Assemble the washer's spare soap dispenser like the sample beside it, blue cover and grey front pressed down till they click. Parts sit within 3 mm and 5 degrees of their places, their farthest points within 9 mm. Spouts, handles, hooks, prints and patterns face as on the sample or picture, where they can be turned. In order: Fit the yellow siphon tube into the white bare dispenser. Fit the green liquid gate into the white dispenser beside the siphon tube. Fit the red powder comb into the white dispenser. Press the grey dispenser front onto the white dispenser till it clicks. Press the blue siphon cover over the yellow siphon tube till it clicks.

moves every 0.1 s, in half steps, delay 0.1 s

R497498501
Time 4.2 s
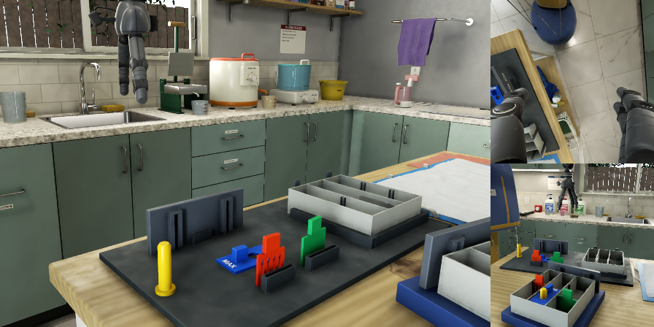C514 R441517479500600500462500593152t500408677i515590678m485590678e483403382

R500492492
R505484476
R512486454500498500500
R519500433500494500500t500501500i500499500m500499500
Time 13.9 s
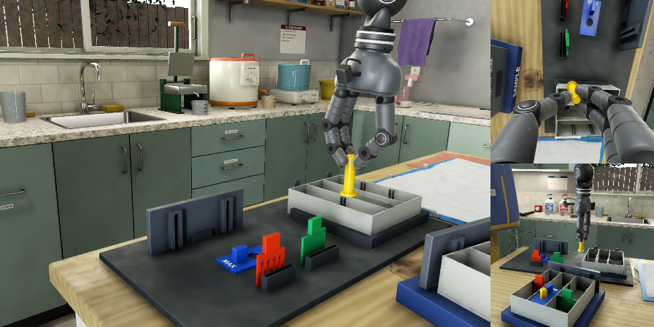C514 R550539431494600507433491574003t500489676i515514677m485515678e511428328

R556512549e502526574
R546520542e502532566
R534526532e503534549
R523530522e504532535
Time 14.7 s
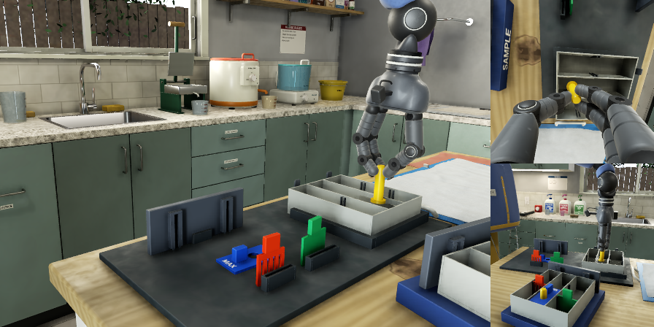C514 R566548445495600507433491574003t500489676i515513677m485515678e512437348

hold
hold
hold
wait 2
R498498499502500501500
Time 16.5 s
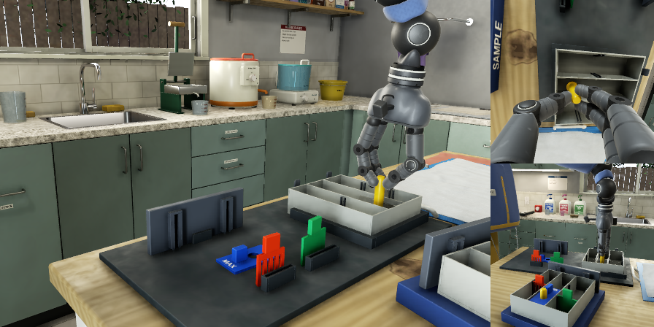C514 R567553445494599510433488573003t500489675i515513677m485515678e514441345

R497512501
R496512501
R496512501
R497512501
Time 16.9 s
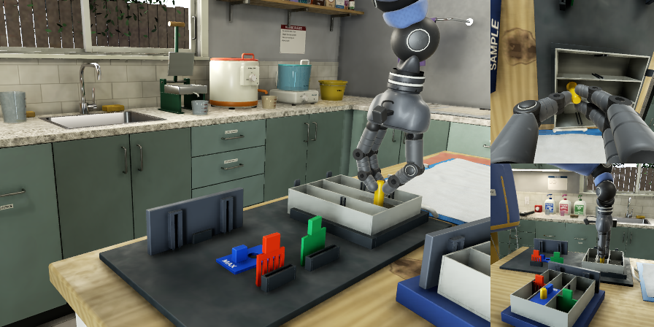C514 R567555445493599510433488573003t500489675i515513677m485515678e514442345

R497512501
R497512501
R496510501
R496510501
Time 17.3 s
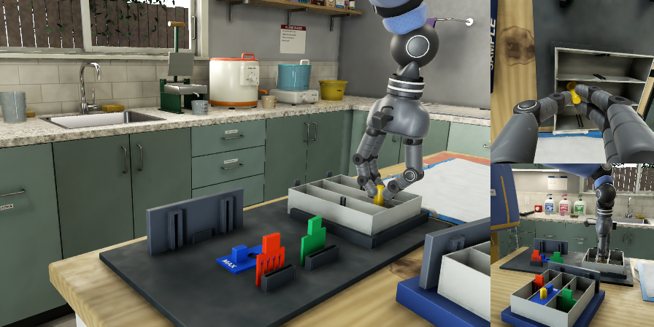C514 R567558445493599510433488573003t500489675i515513677m485515678e515444346

R496512501
R497512501
R497512501
R496510501
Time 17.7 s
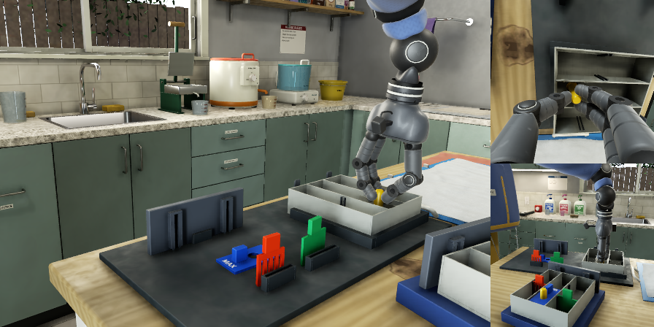C514 R567559445494599510433488573002t500489675i515513677m485515678e515445346

hold
hold
R497504501
R497500501
R496500501t500511495i500491497m500490496
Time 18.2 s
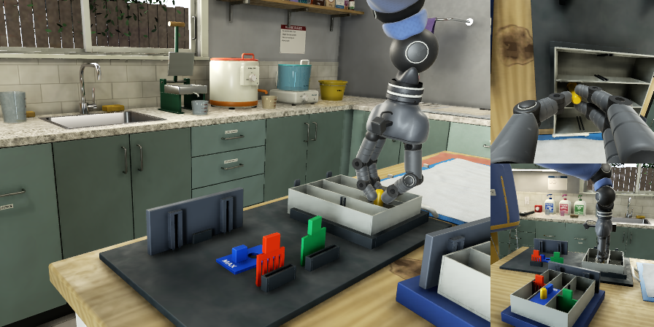C514 R567560445494599511433488573002t500489675i515513677m485515677e515445346

R496498501t500498499i500500499m500499499
Rt500490501i500506501m500505500
Rt500489501i500507501m500506500
Rt500490502i500508502m500506501
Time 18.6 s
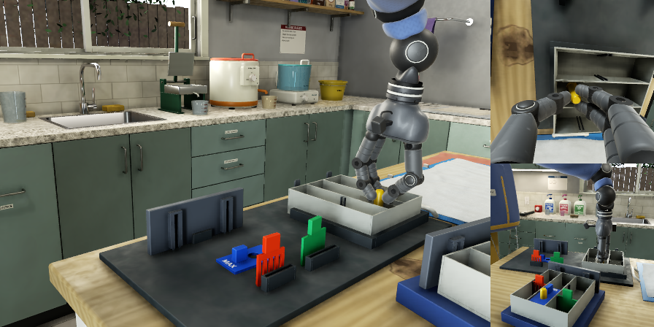C514 R567559445493599510433488573007t500486675i515515677m485516677e515445346

Rt500496501i500507501m500505501
Ri500502500m500501500
Ri500499500
R498498499m500499500
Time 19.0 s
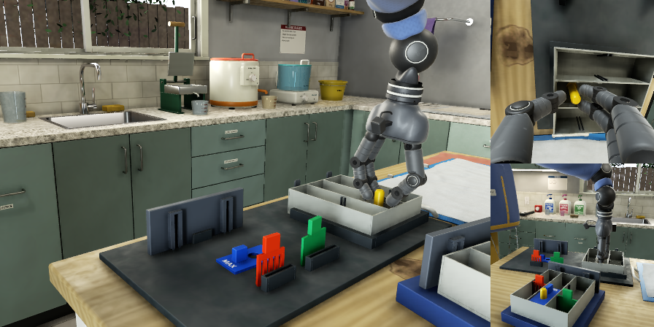C514 R567560445494599510433488573022t500478677i515522678m485521678e515445346

hold
hold
hold
R492476498
R488454492e493472496
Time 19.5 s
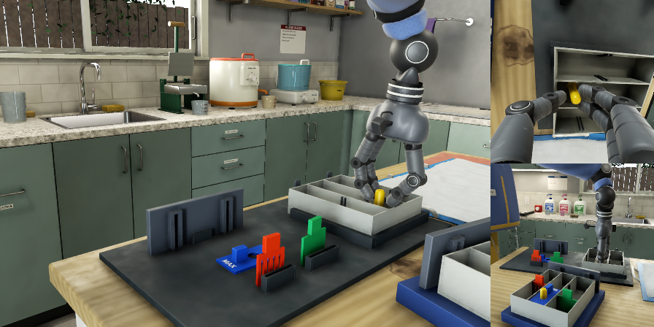C514 R567560445494599510433488573020t500478677i515521678m485521678e515445345

R472438476498498499500
R452440460498496499500t500499500i500502500m500501500
R433456441498494499500
R422474427496494499500
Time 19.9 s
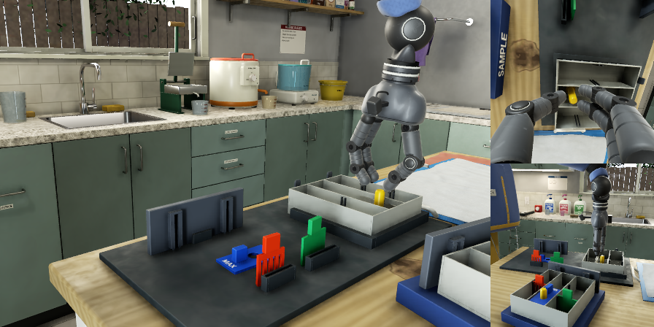C514 R561549440494599510432489572021t500478677i515521678m485521678e513437338

R418486426496494501500m500501500e497482417
R419492431496494501500e494484425
R425496437e494492431
R433498441497496501500e494496437
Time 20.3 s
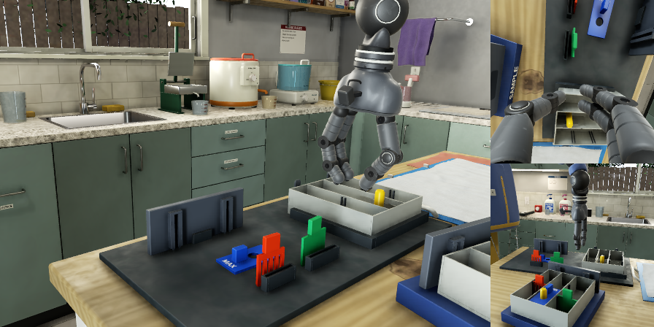C514 R546546425495600508428491569023t500477677i515522678m485522678e513431319

R441500448497496501500e494498446
R449502457497496501500
R456510465497496501500
R467514473
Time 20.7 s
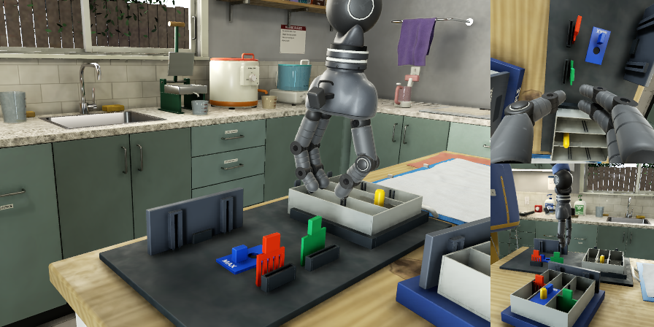C514 R533546413495600506427492568023t500477677i515522678m485522678e511430307

R476516482
R486516491
R492508498
hold
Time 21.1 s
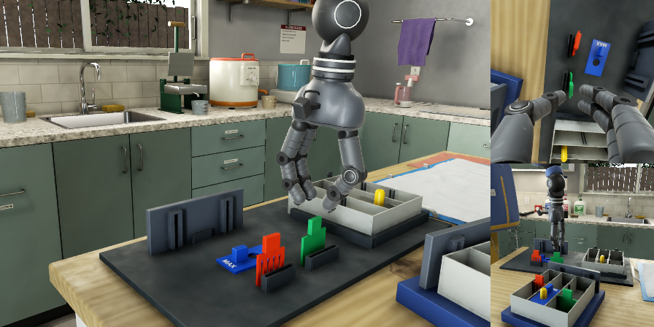C514 R529550409495600506426492567023t500477677i515522678m485522678e511432302

R497496501
hold
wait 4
R497510501
R497524501
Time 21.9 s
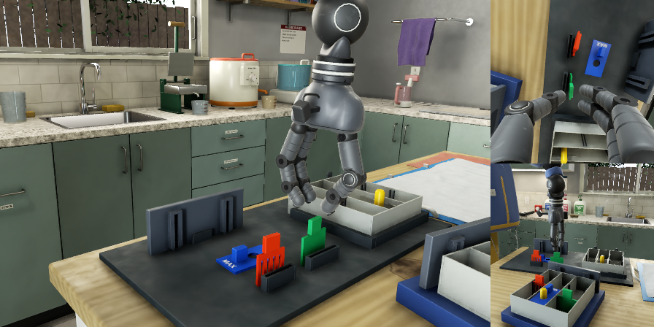C514 R529551409495600506426492567023t500477677i515522678m485522678e511432302

R499534502e508520507
R499534502t500505500i500495500m500496500
R497528503i500494500m500495500
R495518503t500506500m500495500
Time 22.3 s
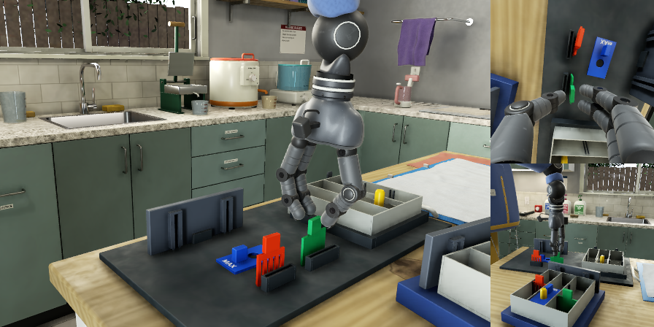C514 R529557409495600505426492567022t500478677i515522678m485522678e513435304

R497506501t500506500i500494500m500495500
Rt500505500i500494500m500495500
Rt500505500i500494500m500495500
Rt500506500i500494500m500495500
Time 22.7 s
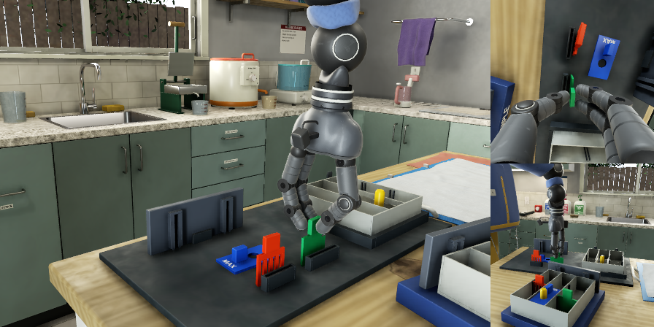C514 R529560409495600506426492567007t500485677i515515679m485515678e513437304

Rt500504498i500497498m500497499
Rt500511495i500491496m500492497
Rt500518491i500486493m500486494
Rt500520490i500484493m500485493
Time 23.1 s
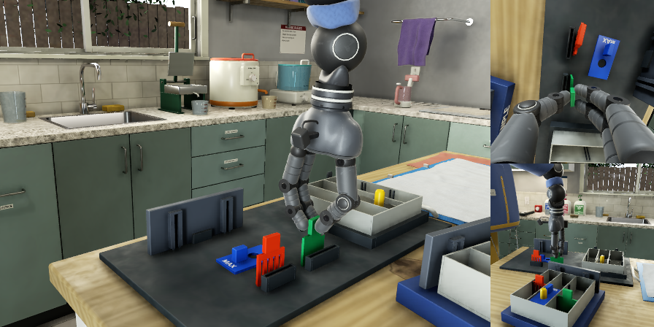C514 R529560409495600506426492567004t500487677i515512678m485513678e513437304

Rt500520490i500483493m500484493
hold
R497494501
R499476504i500484493
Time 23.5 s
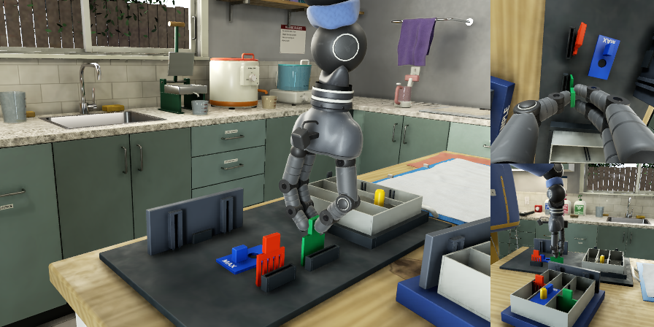C514 R529560409495600506426492567002t500488676i515512678m485513678e513437304

R503454509
R518438524500502500500
R531432541500504500500e494468540
R548442561498506499500e497472564
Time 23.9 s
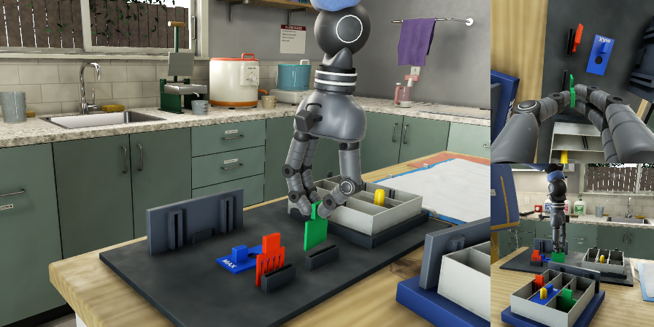C514 R531552411495600506426492567002t500488676i515512678m485513678e512433305

R560454575499506497500e502484582
R566466584501508498500e505498592
R567470582501508498500e502500595
R567472582501506498500e499502602
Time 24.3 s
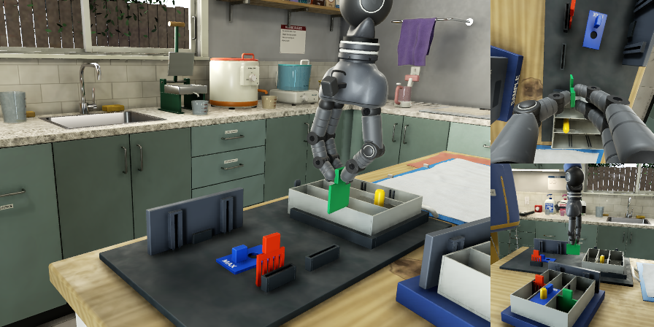C514 R543542425495600506430492571002t500488676i515512678m485513678e512429321

R567472582501506498500e496504608
R565474581501508498500
R562476578
R557482572501506496500
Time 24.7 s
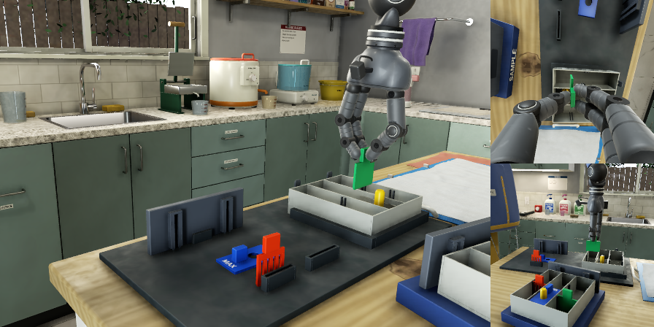C514 R557537442495600506433492574002t500488676i515512678m485513678e510429342

R553492565501506496500
R544506554
R534520544499504497500
R522532530
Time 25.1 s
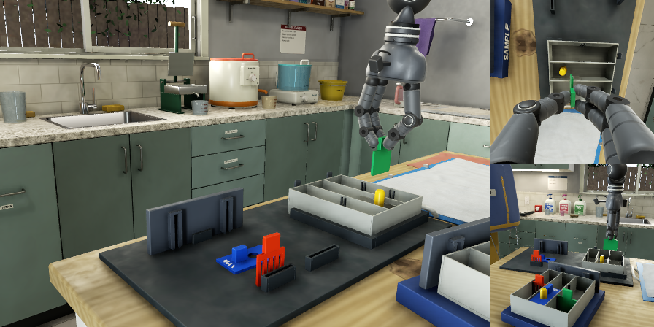C514 R569535456496600507436492576002t500488676i515512678m485513678e507433362

R511534518
R503530505
R500522500
hold
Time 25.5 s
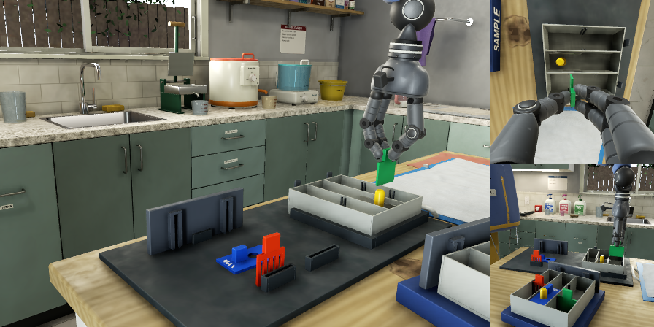C514 R573543461496600506437493577002t500488676i515512678m485513678e507439370

R495502503
hold
hold
hold
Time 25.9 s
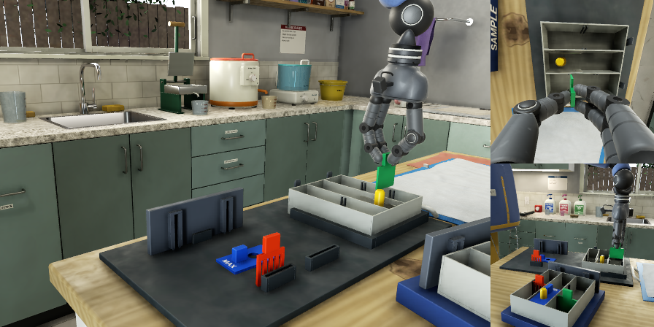C514 R573544461497600506437493577002t500488676i515512678m485513678e507440369

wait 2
R498498499
R498500499502498501500
R501504498504496501500
R498506499
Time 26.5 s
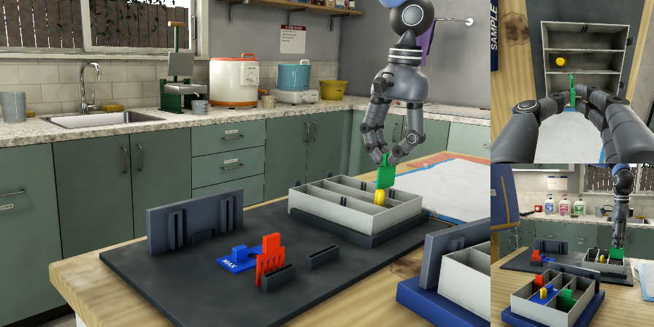C514 R573544461496600506436493577002t500488676i515512678m485513678e508440369

R496506501
R496506501
R496508501
R496508501
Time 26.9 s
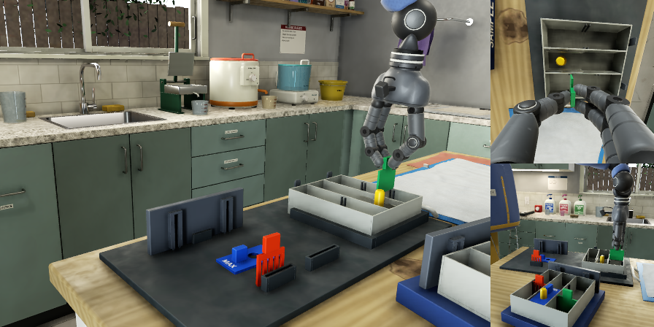C514 R573546461496600508435492576002t500488676i515512678m485513678e508442368

R496508501
R498508499e498508512
R498508499
R497506501
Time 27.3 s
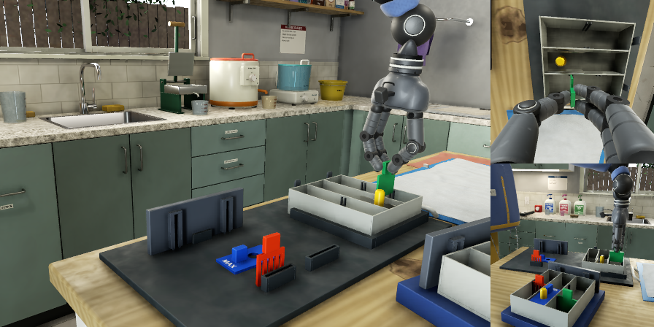C514 R573549460496600508435491576002t500488676i515512678m485513678e509442368

R496508501
R496508501
R496508499
R498508499
